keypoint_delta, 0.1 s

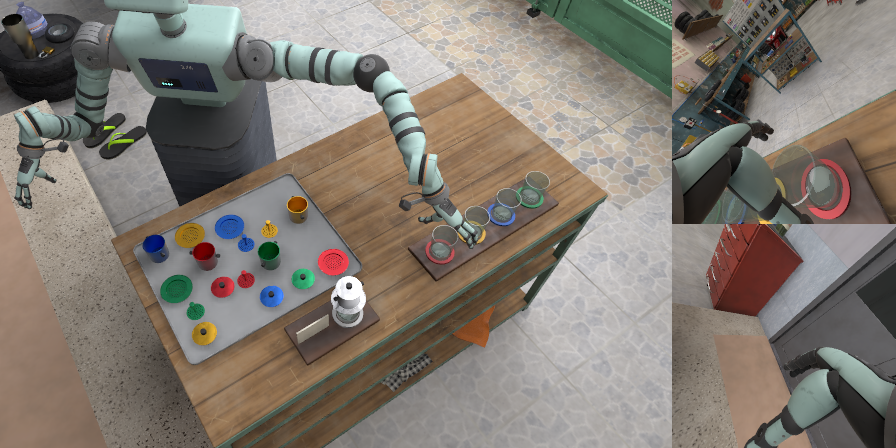R -825 1166 913, 0 100 0, -44 0 -90, 81, tips 13 -10 103, 18 89 104, 3 90 105. L 279 1104 732, 0 100 0, -84 0 54, 81, tips 13 31 89, 18 -110 90, 3 -110 91. Base. Camera 1961, 0 82 57, 100 0 0

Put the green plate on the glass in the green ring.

R500500500 L500486500500500500500500500t500500500i500501501m500500500 B500500500
